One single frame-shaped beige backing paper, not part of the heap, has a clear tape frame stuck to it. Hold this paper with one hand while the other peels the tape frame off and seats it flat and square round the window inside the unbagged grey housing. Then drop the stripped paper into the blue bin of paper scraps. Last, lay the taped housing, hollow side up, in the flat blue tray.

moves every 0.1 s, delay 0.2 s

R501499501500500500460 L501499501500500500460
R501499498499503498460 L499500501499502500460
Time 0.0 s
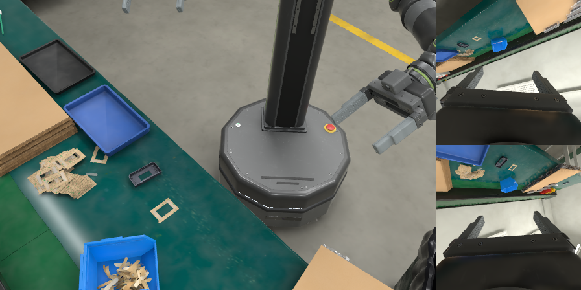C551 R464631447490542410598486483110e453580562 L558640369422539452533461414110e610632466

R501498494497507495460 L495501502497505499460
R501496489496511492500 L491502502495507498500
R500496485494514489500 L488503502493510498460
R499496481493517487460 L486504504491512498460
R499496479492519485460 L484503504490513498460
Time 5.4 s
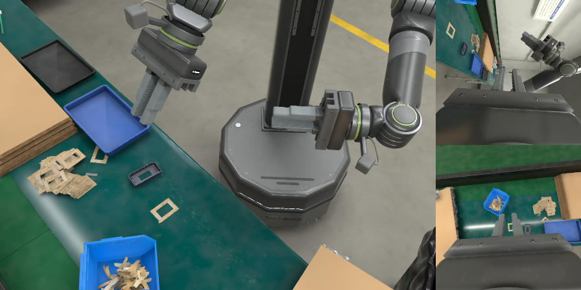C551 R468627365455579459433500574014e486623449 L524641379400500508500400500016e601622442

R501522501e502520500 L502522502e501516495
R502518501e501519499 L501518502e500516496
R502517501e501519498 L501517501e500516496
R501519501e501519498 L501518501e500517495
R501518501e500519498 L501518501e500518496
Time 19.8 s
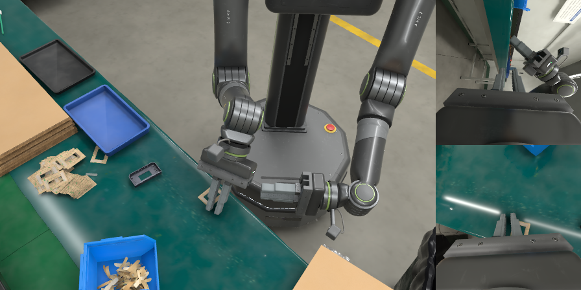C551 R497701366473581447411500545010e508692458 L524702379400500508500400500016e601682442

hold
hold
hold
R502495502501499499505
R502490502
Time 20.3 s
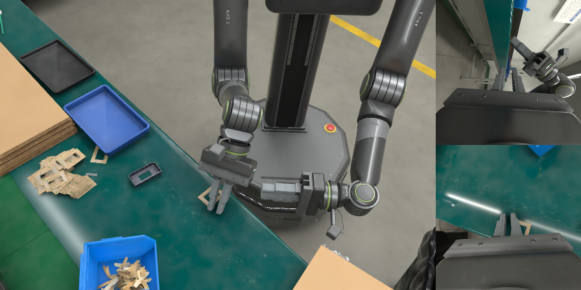C551 R498701366475580446409500541010e508693459 L524702379400500508500400500016e601682442

R500488502500496500500
R499492503499492500500
R498496504498489500500
R497498505497487500500
R497499506497484500500
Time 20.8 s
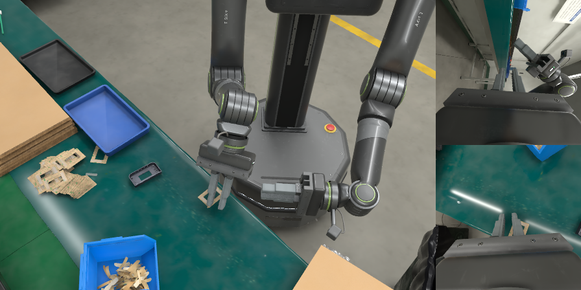C551 R498698367481581444406501533015e505693459 L524702379400500508500400500016e601682442

R497500507497482499500
R498499507497482499500
R498499507498482499500
R498499508497482500500
R497499508497482500500
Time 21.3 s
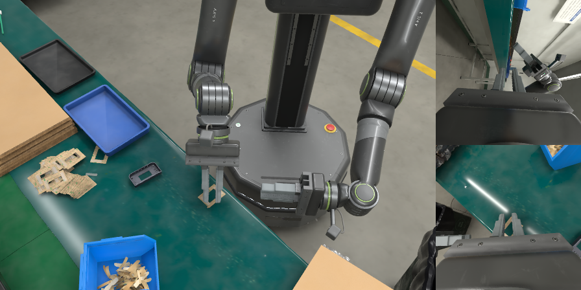C551 R496697370500577437400502502015e492694466 L524702379400500508500400500016e601682442

R497498508497482499500
R497498508497482499500
R498499509497482499500
R498499509497482499500
R498499509497482500500
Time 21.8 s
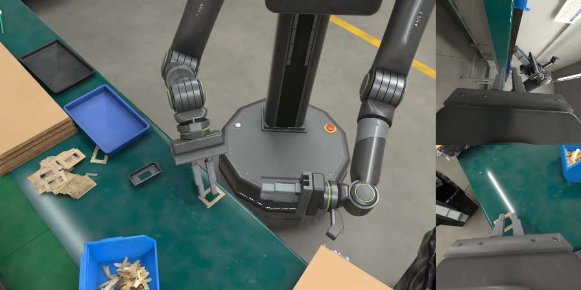C551 R494697374523574437405502468015e475691472 L524702379400500508500400500016e601682442

R498499509498482500500
R498499509498484499500
R498499508497486499500
R499501506498489500500
R499502504499492500500
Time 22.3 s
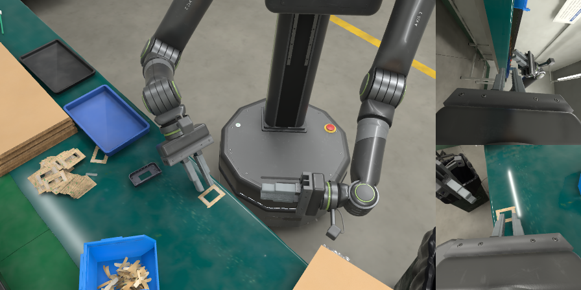C551 R493697379543571444420501440015e462686477 L524702379400500508500400500016e602682442

R500505503499495500500
R501508502
R502507501500499500500
R501504501
R501502501
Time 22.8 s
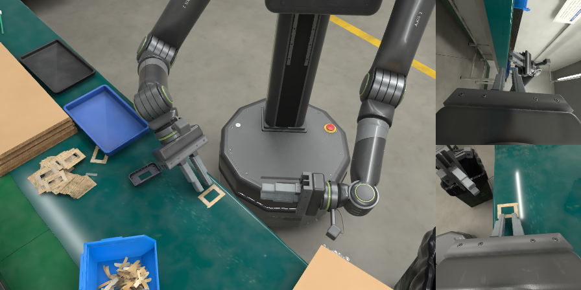C551 R493700380549569448427500431015e459684478 L524702379400500508500400500016e602682442

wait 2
R502501499
R504501497
R505501496
R505501496500499500500
R504501497500496500500
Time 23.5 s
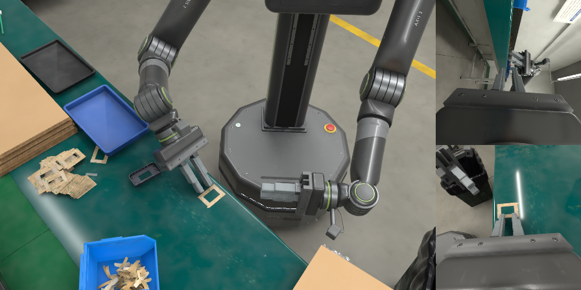C551 R493701380550570448428500431015e460685478 L524702379400500508500400500016e601682442

R503501497500494500500 L501499501
R503501497500492500500
R504501497500489500500
R504501496499486499500
R504501496500485500500
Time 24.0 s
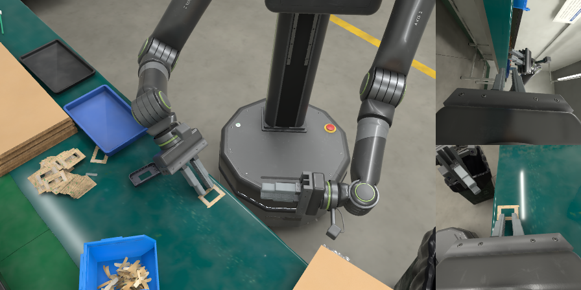C551 R494701379554570453434500425015e460684474 L524702379400500508500400500016e602682442

R504501497500485500500
R503501498500484500500
R503501498500484500500 L501499501
R503501498500484501500
R503501498500485501500
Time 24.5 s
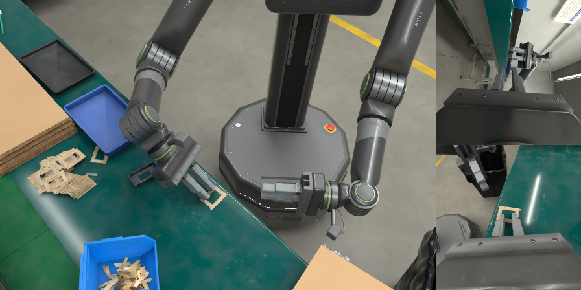C551 R495701376565569469457500409015e461680464 L524702379400500508500400500016e602682442

R503501498500485501500
R503501499500486501500
R502501499500488501500
R502501500500490501500
R502501500500493501500
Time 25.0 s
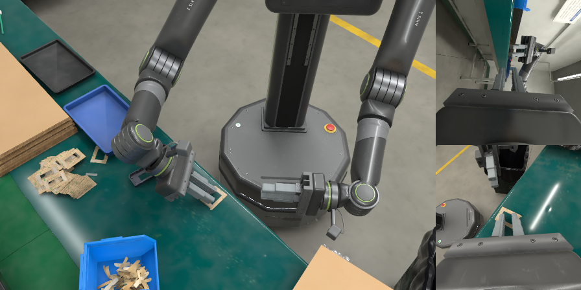C551 R497701375571569489485500401015e465676453 L524702379400500508500400500016e602682442

R506501501
R510501500
R513501500500500500500
R514501501 L501499501
R509501501
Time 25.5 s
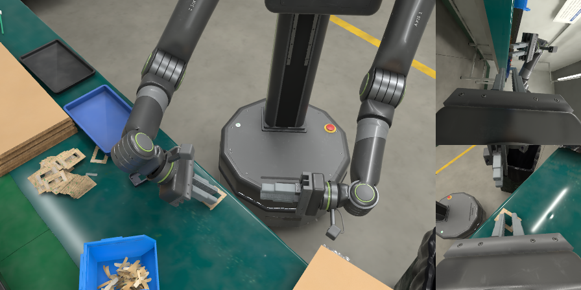C551 R498701375572570497496500400015e467674448 L524702379400500508500400500016e601682442

hold
R502501501
hold
R502500501500500500503
R502496501
R501491501
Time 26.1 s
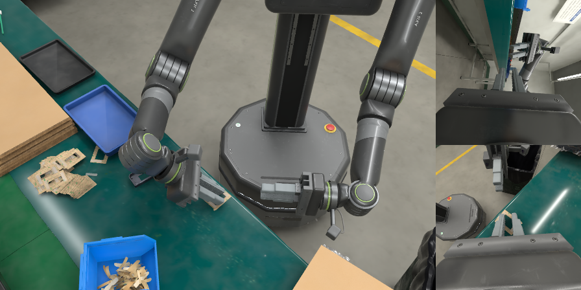C551 R502701374572569497496500400015e469675448 L524702379400500508500400500016e602682442

R500489500500503500500 L502498502
R501490500500507500500
R501494499500511501500
R501497498501514501500
R502499497501518500500
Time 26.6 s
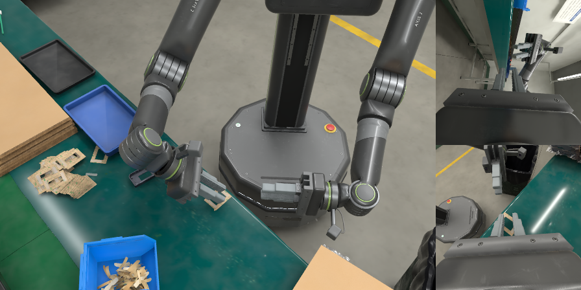C551 R502697374572569494491500400018e468676449 L524702379400500508500400500016e602682442

R502500496501522500500
R501499496501526501500 L501499501
R501499496501528501500
R501499496501529501500
R500500496502529501500
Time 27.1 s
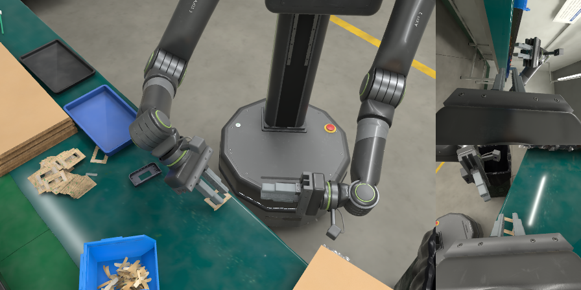C551 R502697372564571470455502411018e467681458 L524702379400500508500400500016e602682442

R500499496502529500500
R499499496501530500500
R499500498501530501500
R499499498502529501500
R499499498502529501500
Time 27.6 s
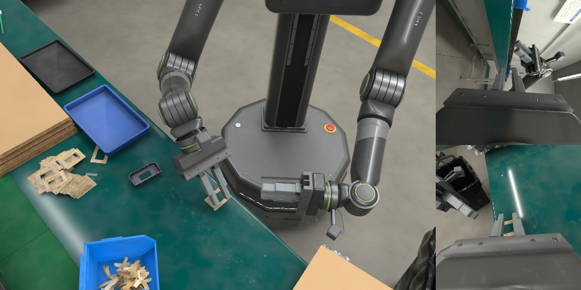C551 R502697369538573443415503448018e475689466 L524702379400500508500400500016e602682442

R498499498501530501500
R498500500501530501500
R498500501502529501500
R498499501502529502500
R498499501502527502500
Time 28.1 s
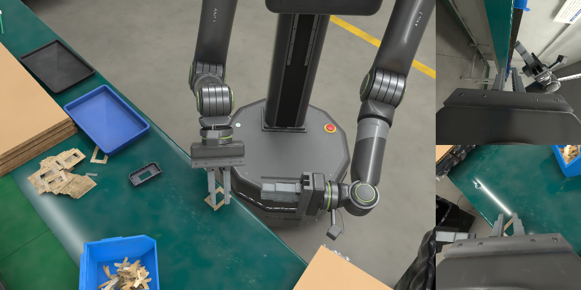C551 R501697368502575434400503501018e495695467 L524702379400500508500400500016e602682442

R499499501501524501500
R499499501501521501500
R499500502501517501500
R499500502501513501500
R499502502501510501500
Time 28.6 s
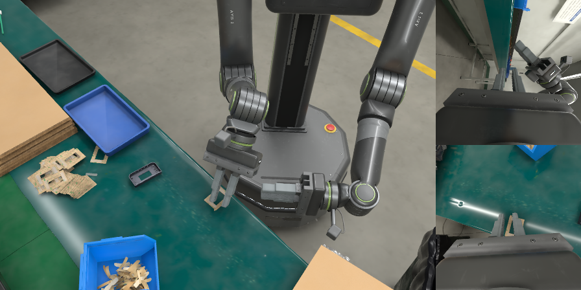C551 R500697368470577443412501548018e514694462 L524702379400500508500400500016e602682442

R500505501500506500500
R500506501500503500500
R500506501
R501505501
R501503501
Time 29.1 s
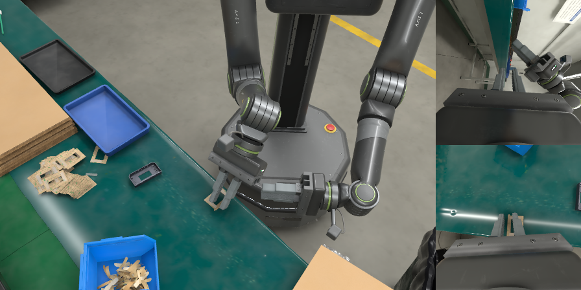C551 R499699369461577450421500561018e519693461 L524702379400500508500400500016e602682442

R501501501
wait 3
R502501500
hold
R503501500
R503501500500499500500
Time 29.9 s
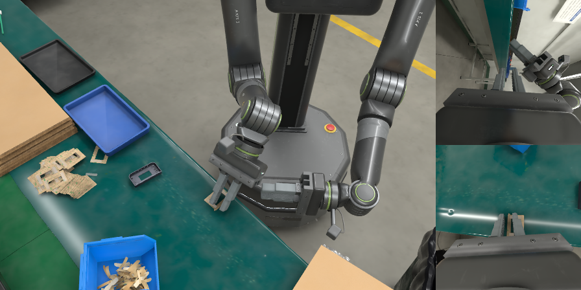C551 R500701369460577449421500561017e519693461 L524702379400500508500400500016e601682442

R503501500500498500500
R504501500500497499500 L500499501
R504501500500497499500
R504501500500496500500
R504501500500495500500
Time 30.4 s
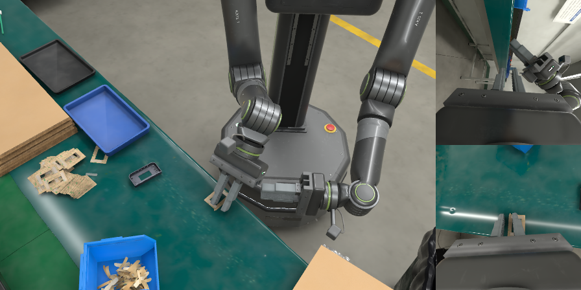C551 R500701368462576448420500559018e519693462 L524702379400500508500400500016e601682442

R505501501501495499500
R505501501501495499500 L501499501
R505501501501494500500
R506501500500493500500
R506501500500493499500
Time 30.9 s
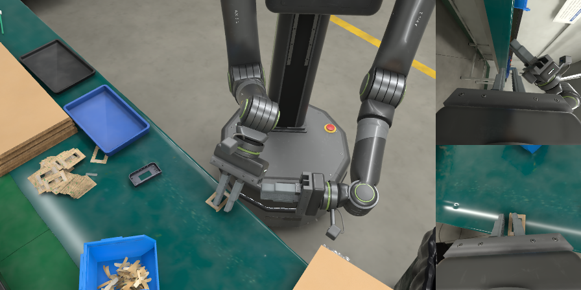C551 R502701368466576445415500553017e519693463 L524702379400500508500400500016e601682442

R507501500501493499500
R507501500501492500500
R508501501500491500500
R507501501500491499500
R507501501501491499500
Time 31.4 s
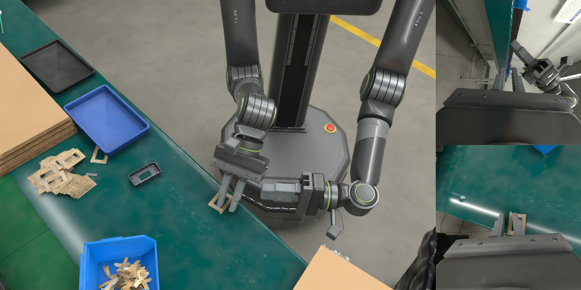C551 R504701367473576441409499541017e518694464 L524702379400500508500400500016e601682442

R507501500501491500500
R507501500501492500500
R507501501501493499500
R506501500500493499500
R506501500500493500500
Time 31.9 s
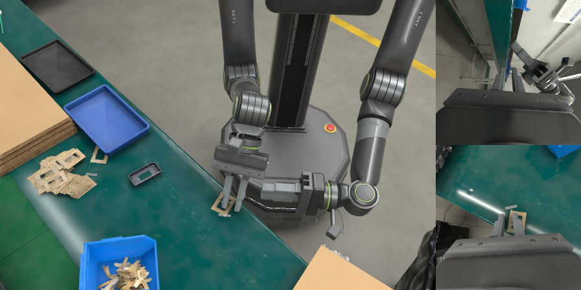C551 R507701367482576438404499527017e516695465 L524702379400500508500400500016e601682442

R506501501501494500500
R505501501501495499500
R504501501500495499500
R504501501500496500500
R504501501501497500500
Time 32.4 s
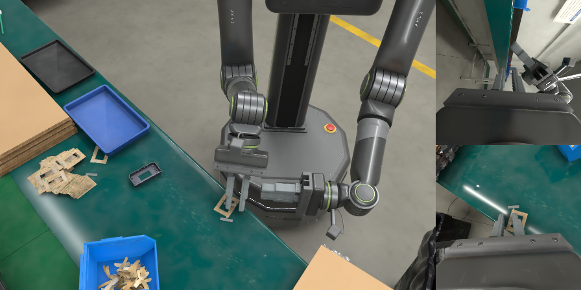C551 R509701367489577437401500517017e514695465 L524702379400500508500400500016e601682442

R504501501501497500500
hold
hold
R501501501500499499500
hold
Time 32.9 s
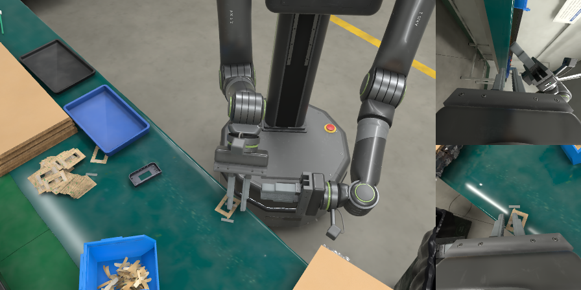C551 R510701367491577436401499513017e513695465 L524702379400500508500400500016e601682442

R500500501
R499500502
R499500503
hold
R500500504
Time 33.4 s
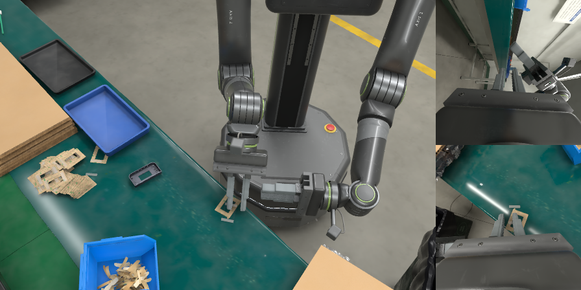C551 R510701367493576436401500512018e512695466 L524702379400500508500400500016e601682442

R500500505
R501500504 L501499501
R501500503
R501499501
R500497500
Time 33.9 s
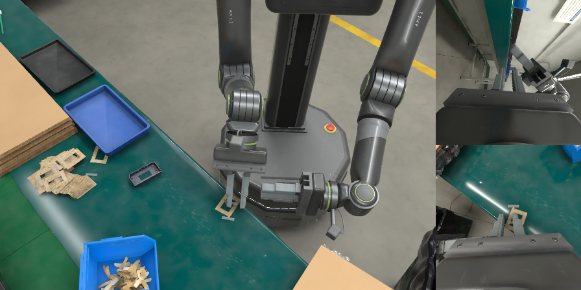C551 R509701369493577436401500512018e512696467 L524702379400500508500400500016e601682442

R500494499
R500492499
R501491500
R501491500
R501494500
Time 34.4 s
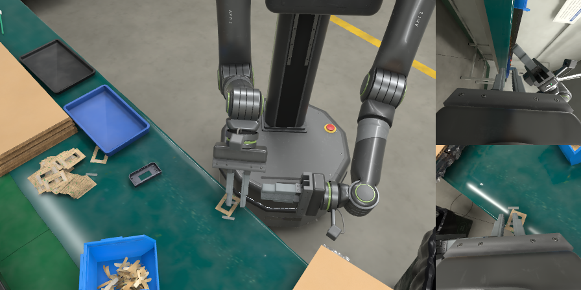C551 R509699368493577436401500512018e512695466 L524702379400500508500400500016e602682442

hold
R500499501
hold
R500499501500500500482
R499499500500502500500
R497499499501504500500
R496500499501505500500
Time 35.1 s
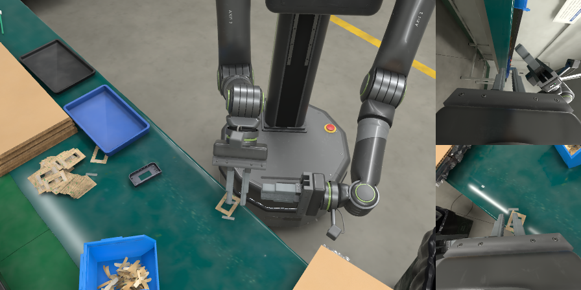C551 R509697368493577436401500512018e512695464 L524702379400500508500400500016e602682442

R494500499501507500500
R492500498501509500500
R491499497501510500500
R489500497502512499500
R488500497502513499500
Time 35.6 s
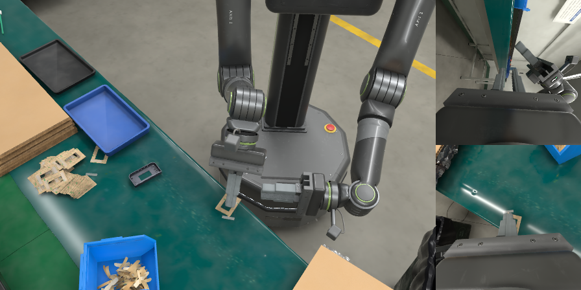C551 R506697367485578440403500525000e512694462 L524702379400500508500400500016e602682442

R489500497502512500500
R491499498501511500500
R492500498501509500500
R493500499501508500500
R495502500501506500500
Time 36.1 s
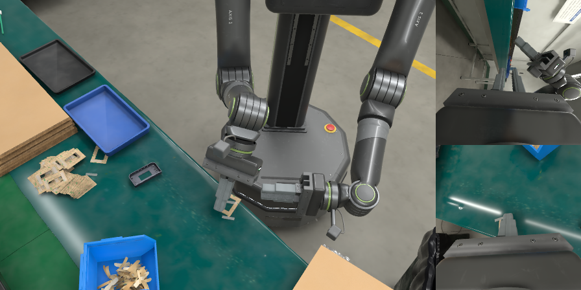C551 R500698365473580447411500546000e511692457 L524702379400500508500400500016e602682442

R497505500501504500500
R499506500
R500505501500501500500
R501504501
R501503501
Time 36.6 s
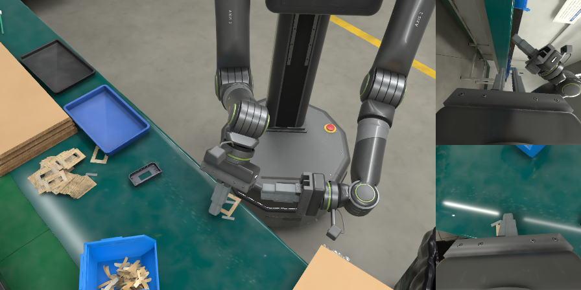C551 R497700364469581450415500553000e510691455 L524702379400500508500400500016e602682442

hold
hold
R501501502
R502501503
R502501504
R503501505
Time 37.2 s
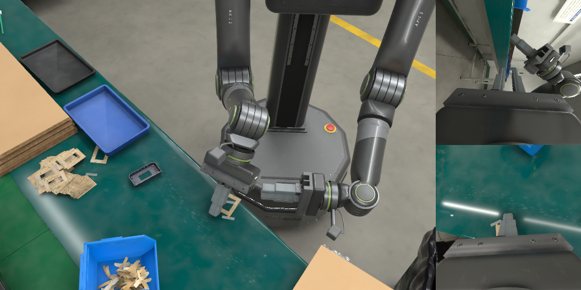C551 R497701364468581450415500553000e511691456 L524702379400500508500400500016e602682442

R503501505
R503501505
R503501505
R503501505
R504501506
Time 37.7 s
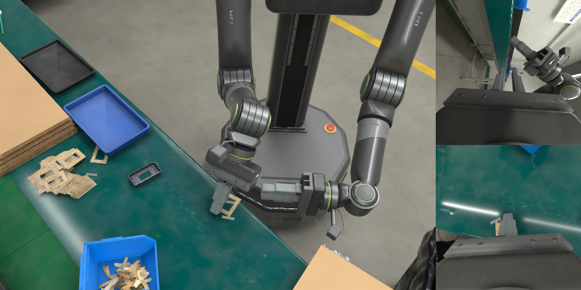C551 R498701366468581450415500553000e512692457 L524702379400500508500400500016e602682442

R503501506
R503501505
R503501505
R503501505
R503501505
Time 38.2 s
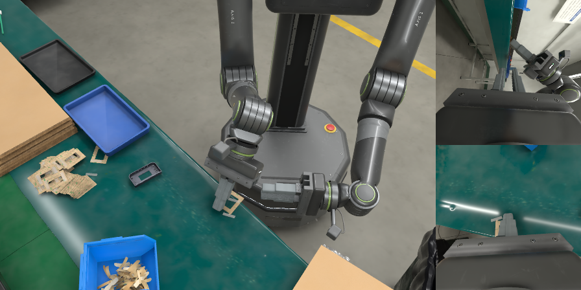C551 R500701368469581450415500553000e514692459 L524702379400500508500400500016e602682442

hold
hold
hold
R499500500
R499499499
R499496499
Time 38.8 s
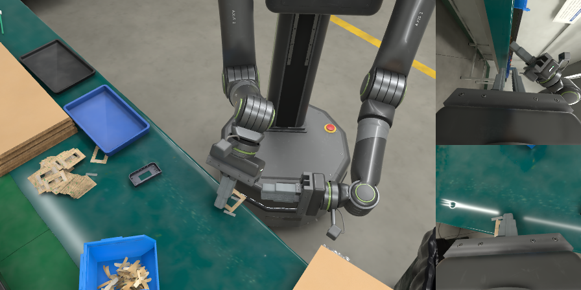C551 R500701369468581450415500553000e515693460 L524702379400500508500400500016e602682442

R499492500 L500499501
R501489500500499499500 L497499501500498500500
R502488499501498499500 L494499500500496500500
R504491497503497498500 L492500499500495500500
R506494495505496497500 L491500499500494500500
